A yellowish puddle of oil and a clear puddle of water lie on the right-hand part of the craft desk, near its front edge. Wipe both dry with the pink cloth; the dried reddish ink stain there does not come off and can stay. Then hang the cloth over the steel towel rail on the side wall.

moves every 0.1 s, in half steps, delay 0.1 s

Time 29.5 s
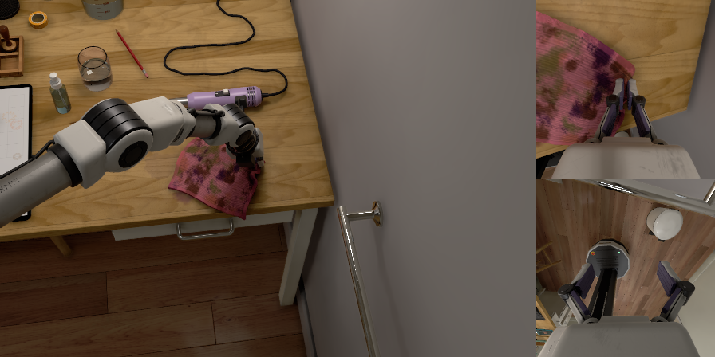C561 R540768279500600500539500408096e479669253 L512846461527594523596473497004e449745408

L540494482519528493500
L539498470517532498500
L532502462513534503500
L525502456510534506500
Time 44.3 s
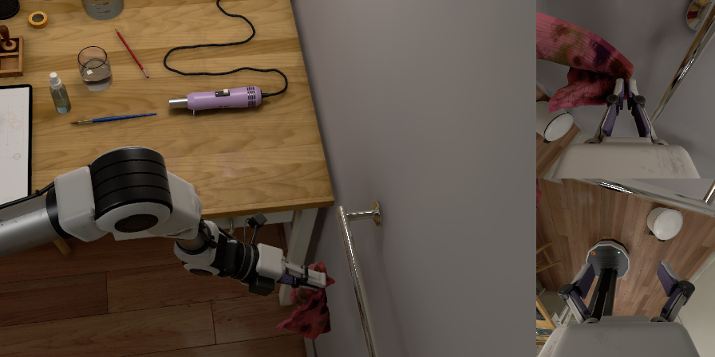C561 R541768279500600500539500408096e480669253 L536803372591541495542409506004e464706362

hold
hold
hold
hold
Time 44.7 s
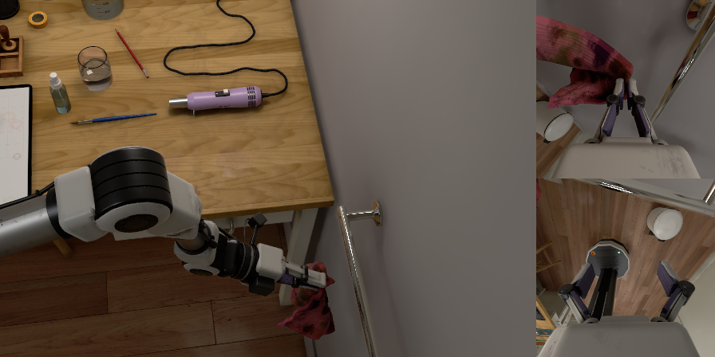C561 R541768279500600500539500408096e480669253 L536803372591541495542409506004e464706362

hold
hold
hold
hold
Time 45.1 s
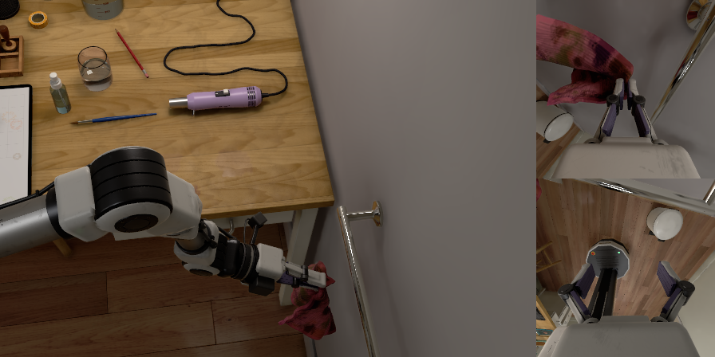C561 R541768279500600500539500408096e480669253 L536803372591541495542409506004e464706362

hold
hold
hold
hold
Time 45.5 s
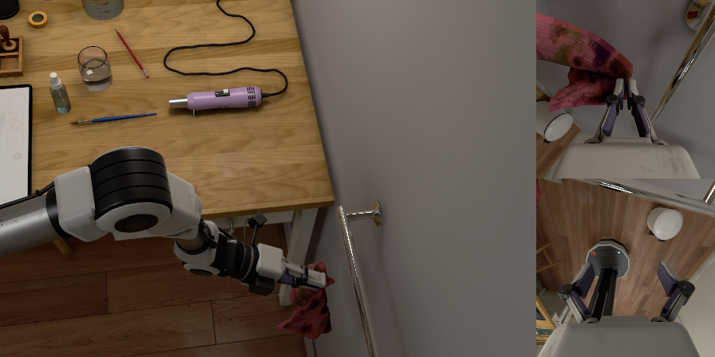C561 R541768279500600500539500408096e480669253 L536803372591541495542409506004e464706362

hold
hold
hold
hold
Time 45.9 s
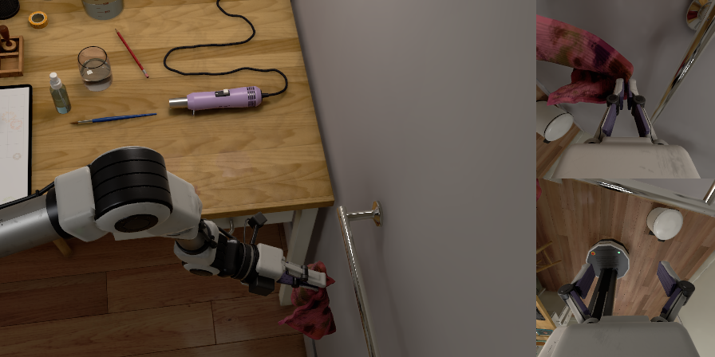C561 R541768279500600500539500408096e480669253 L536803372591541495542409506004e464706362

hold
hold
hold
hold
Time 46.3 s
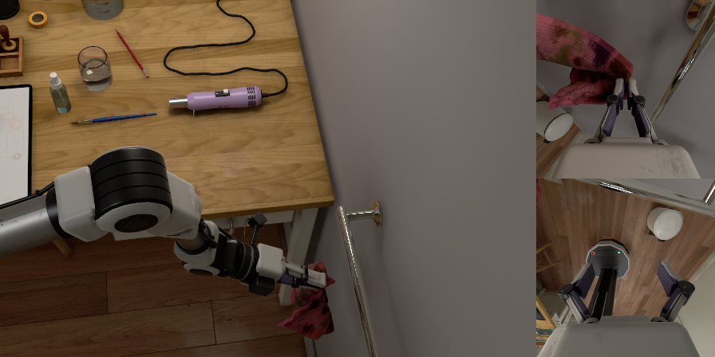C561 R541768279500600500539500408096e480669253 L536803372591541495542409506004e464706362

hold
hold
hold
hold
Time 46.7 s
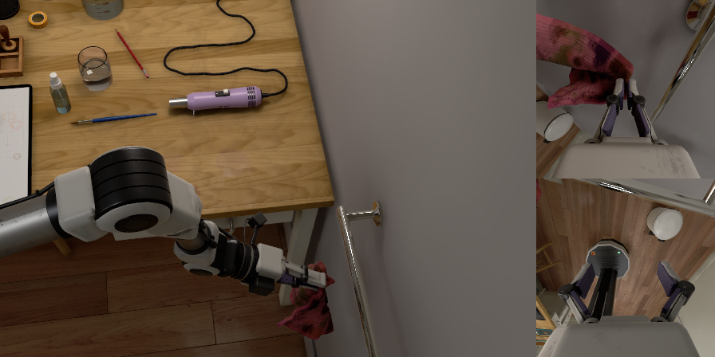C561 R541768279500600500539500408096e480669253 L536803372591541495542409506004e464706362

hold
L491478500501500497500
L482452500501498493500
L472424498500498491500
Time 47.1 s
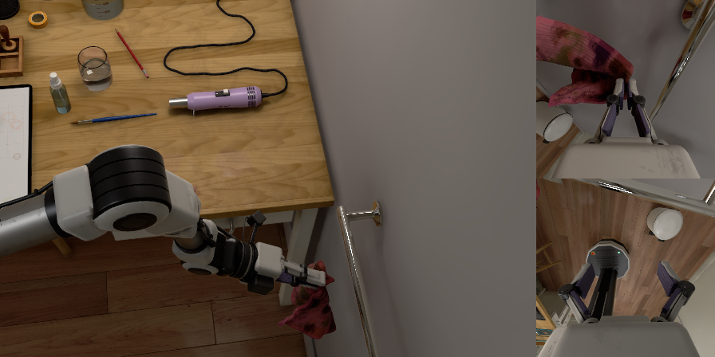C561 R541768279500600500539500408096e480669253 L535799372592539496540408506004e462703361

L470404497501498488500
L478392500503498487500
L487384502502498486500
L499382503502498486500
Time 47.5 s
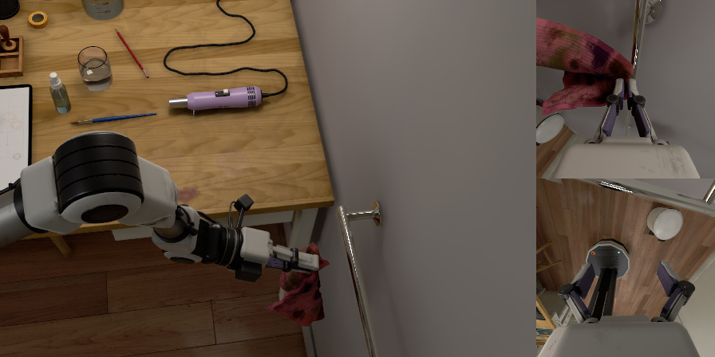C561 R540768279500600500539500408096e480669253 L530777372595532498532405505004e454687356

L507384501502498486500
L509384500502498486500
L510384502502498486500
L516384501503500483500
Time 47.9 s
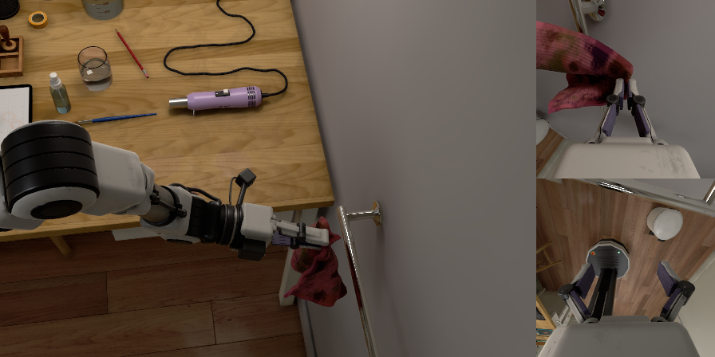C561 R541768279500600500539500408096e480669253 L533753372597523499523403504004e443674350

L530388501503500483500
L552402501502500486500
L573420500502500486500
L589444499502502486500
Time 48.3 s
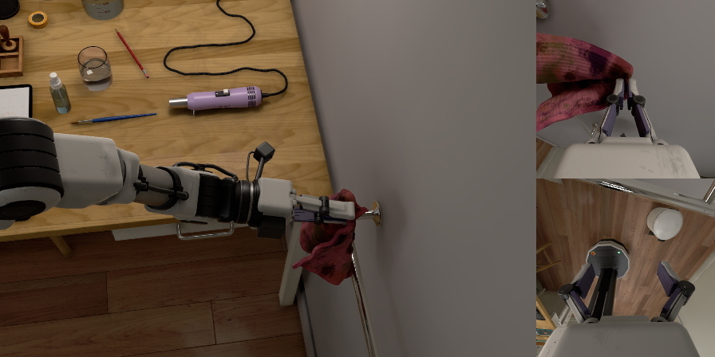C561 R540767279500600500539500408096e480669253 L543733372599513499513401502004e438671347

L591468500501502488500
L573484500501502493500
L549490500500502496500
L521494498500500496500
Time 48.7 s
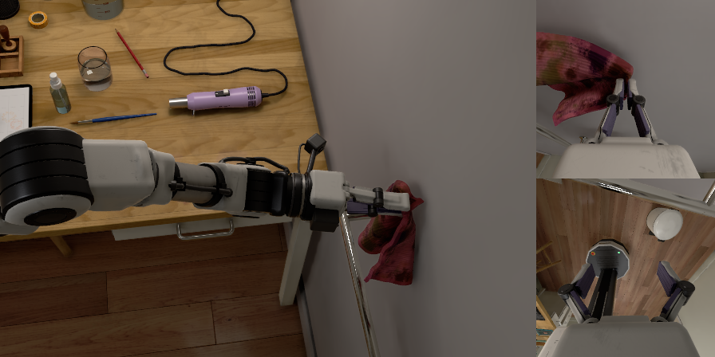C561 R541768279500600500539500408096e480669253 L560728372600508498508400501004e445677349

L503498501
hold
hold
hold
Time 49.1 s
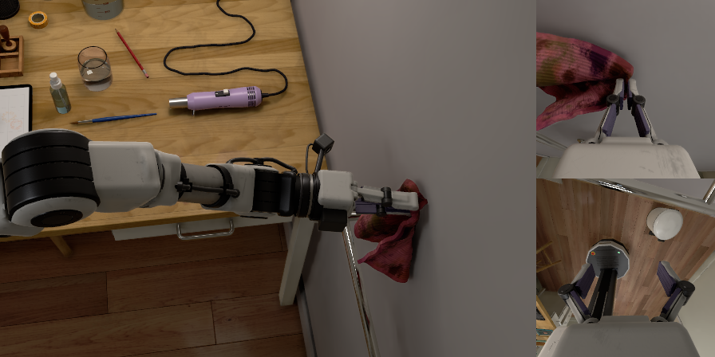C561 R540767279500600500539500408096e479669253 L560728372600507498507400501004e446678349

hold
hold
L496500500
hold
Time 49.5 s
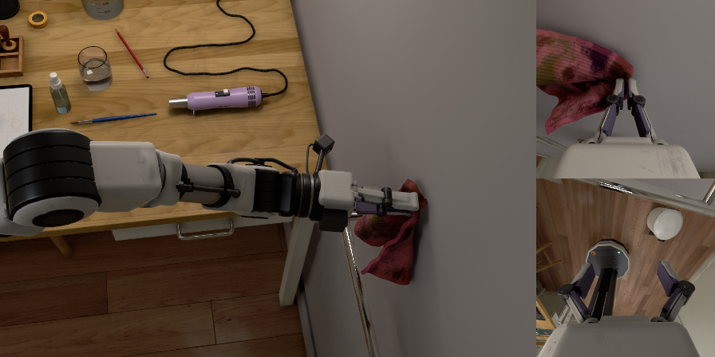C561 R541768279500600500539500408096e480669253 L560728372600507498507400501004e446678349

hold
hold
hold
hold
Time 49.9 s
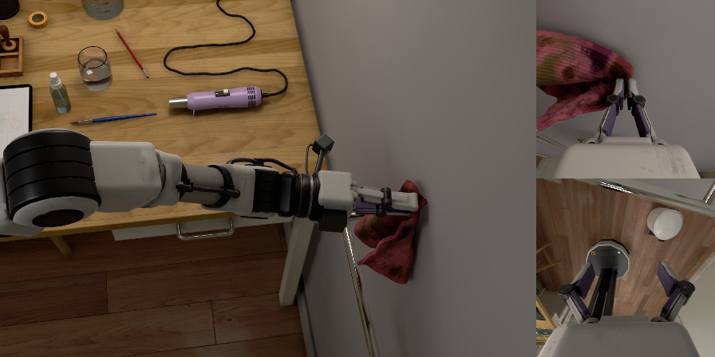C561 R541768279500600500539500408096e480669253 L560728372600507498507400501004e446678350

hold
hold
hold
hold
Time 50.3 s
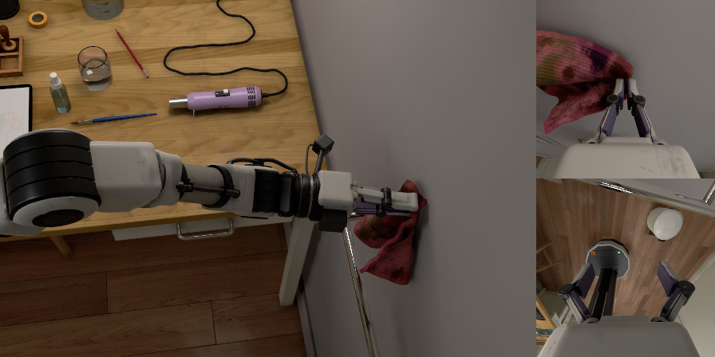C561 R541768279500600500539500408096e480669253 L560728372600507498507400501004e446678350

hold
hold
hold
hold
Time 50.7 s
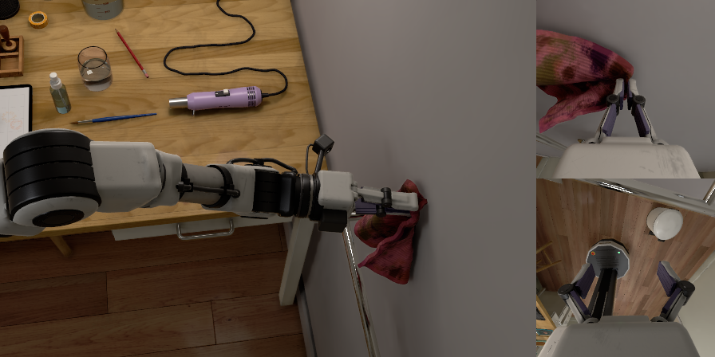C561 R541768279500600500539500408096e480669253 L560728372600507498507400501004e446678350

hold
hold
hold
hold
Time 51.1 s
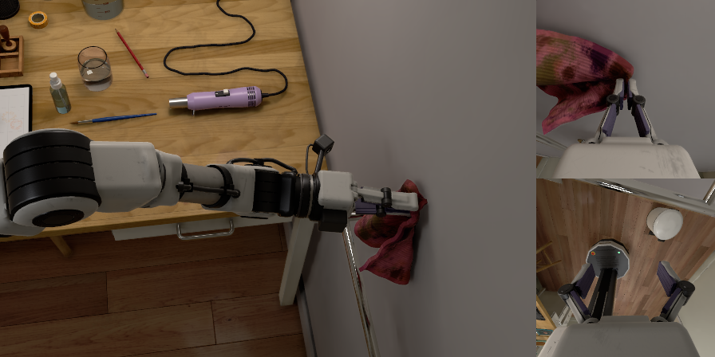C561 R541768279500600500539500408096e480669253 L560728372600507498507400501004e446678350

hold
hold
L498518501499502498500
L498538501499504498500
